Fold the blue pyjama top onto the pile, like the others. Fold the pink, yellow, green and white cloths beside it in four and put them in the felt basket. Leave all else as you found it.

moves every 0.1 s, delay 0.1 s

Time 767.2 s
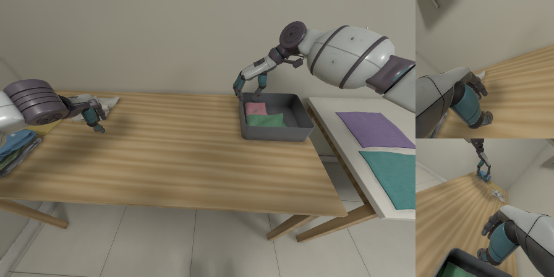C549 R540601401500600500400500508036t521530653i530586654m506586655e628549310 L395605367499599515539514409044t521474653i530410655m506409654e330548245 E500549

R458501502500502500500 L508491533496487500500
R457502503500502500500 L508492532496486500500
R457502503501503500500e479500515 L508492531496486500500
R457504503501503501500e479499514 L508493530496487499500
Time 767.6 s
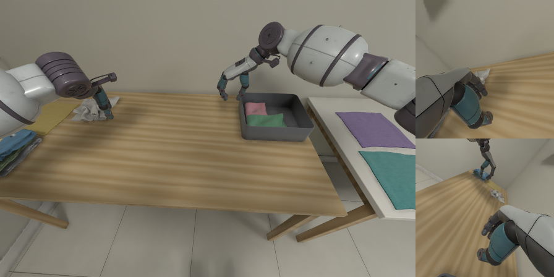C549 R523601402501600499401501512036t521530653i530586654m506586655e619550317 L398601381499600508557507418044t521474653i530410655m506409654e338553265 E500549

R457505503501503501500e476500515 L509494529496487499500
R458505504e475501514 L509495527497487500500
R466507503500502500500 L507497522497489500500
R476506502 L505499515498492500500
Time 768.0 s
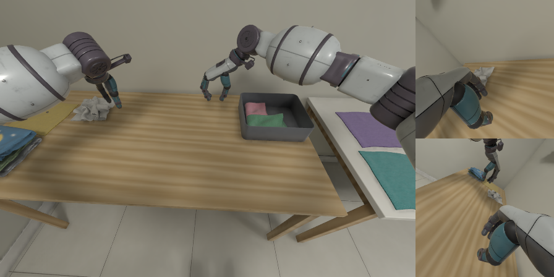C549 R504603404500600500401500516036t521530653i530586654m506586655e609549323 L401598393500600502572501430044t521474653i530410655m506409654e348556283 E500549

R487502501 L503499507
L501499501500499501500
hold
L501500500
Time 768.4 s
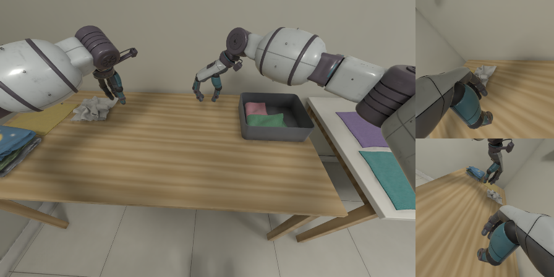C549 R497604404500600500401500517036t521530653i530586654m506587655e604550325 L403598397500600500577500436044t521474653i530410655m506409654e352556288 E500549

hold
B500501500
B501504500
B501507500
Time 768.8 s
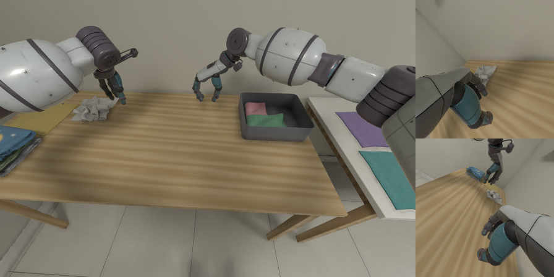C549 R498604404500600500401500517036t521530653i530586654m506587655e604550325 L403598397500600500576500436044t521474653i530410655m506409654e352556289 E500549

B501510500
R498500500500501500500 B501513500
R499500500 B501515500
L499500500 B502518500
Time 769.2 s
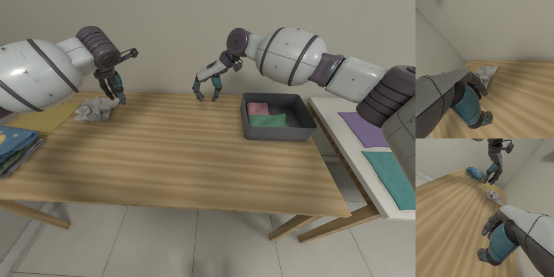C549 R497604404500600500402500517036t521530653i530586654m506587655e604550325 L403598397500600500576500436044t521474653i530410655m506409654e352556289 E500549

B502520500
B502523500
B503525500
B503527500
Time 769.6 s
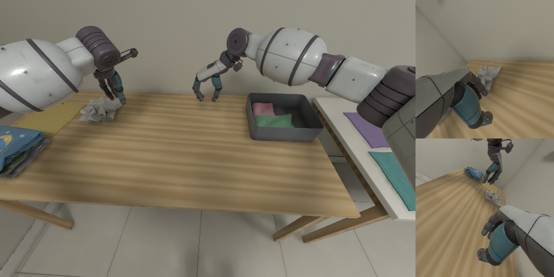C549 R498604404500600500402500518036t521530653i530586654m506587655e604550325 L403598397500600500576500436044t521474653i530410655m506409654e352556289 E500549

B503529501
B503531501
B504533500
B504535500
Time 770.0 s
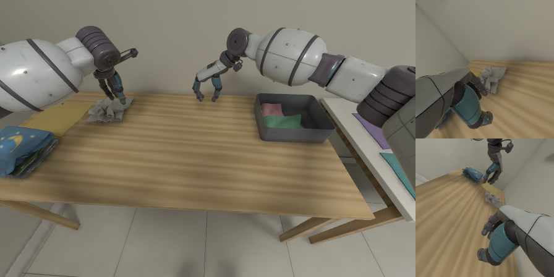C549 R497604404500600500402500518036t521530653i530586654m506587655e604550325 L403598397500600500576500436044t521474653i530410655m506409654e352556289 E500549

B504536500
B504537500
B504538500
B504539500
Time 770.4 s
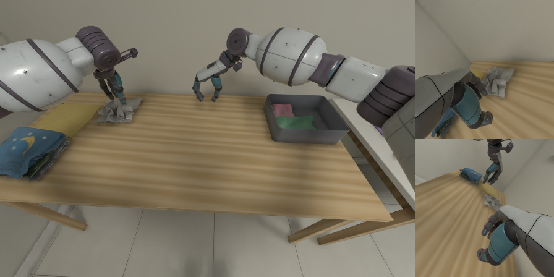C549 R498604404500600500402500518036t521530653i530586654m506587655e605550325 L403598397500600500576500436044t521474653i530410655m506409654e352556289 E500549

B504540500
B504541500
B504541501
B504540501
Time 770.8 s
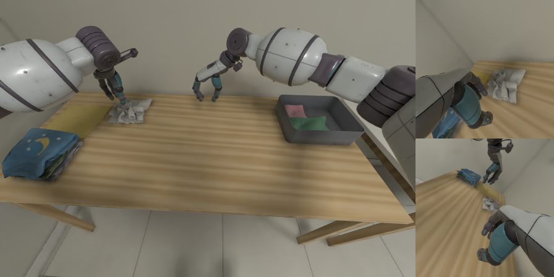C549 R498604404500600500402500518036t521530653i530586654m506587655e604550325 L403598397500600500576500436044t521474653i530410655m506409654e352556289 E500549

B504540500
B504540500
B504540500
B504539500
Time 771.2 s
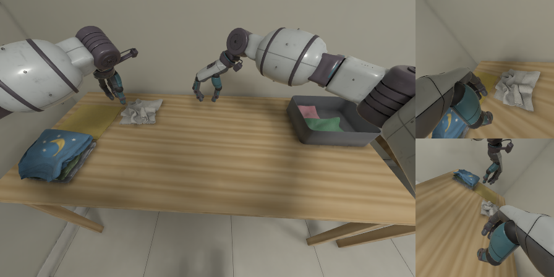C549 R498604404500600500402500518036t521530653i530586654m506587655e604550325 L403598397500600500576500436044t521474653i530410655m506409654e352556289 E500549

B504538500
B504537500
B504535500
B504534500
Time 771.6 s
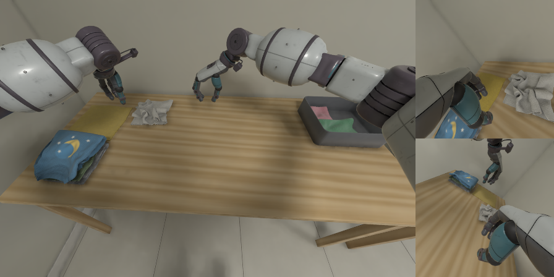C549 R498604404500600500402500518036t521530653i530586654m506587655e605550325 L403598397500600500576500436044t521474653i530410655m506409654e352556289 E500549

B503532501
B503530501
B503528500
B503526500
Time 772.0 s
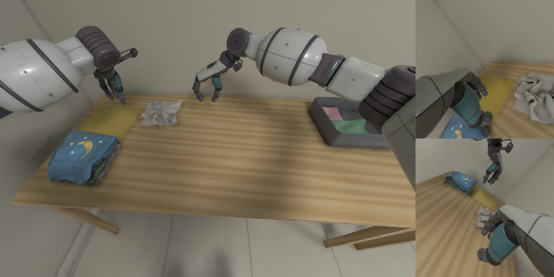C549 R498604404500600500402500518036t521530653i530586654m506587655e605550325 L403598397500600500576500436044t521474653i530410655m506409654e352556289 E500549

B502524500
B502522500
B502519500
B502517500
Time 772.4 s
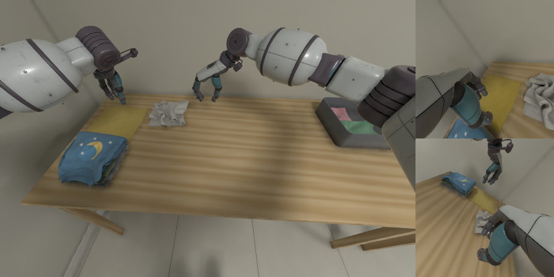C549 R498604404500600500402500518036t521530653i530586654m506587655e605550325 L403598397500600500576500436044t521474653i530410655m506409654e352556288 E500549

B502514500
B501511500
B501508500
B500506500
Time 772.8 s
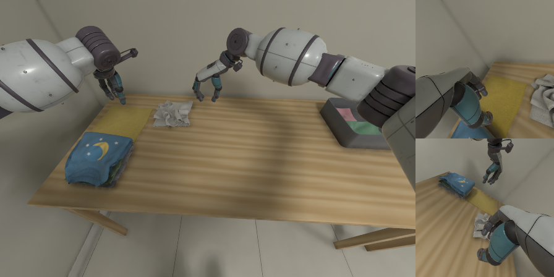C549 R498604404500600500402500518036t521530653i530586654m506587655e605550325 L403598397500600500576500436044t521474653i530410655m506409654e352556288 E500549

hold
hold
hold
hold
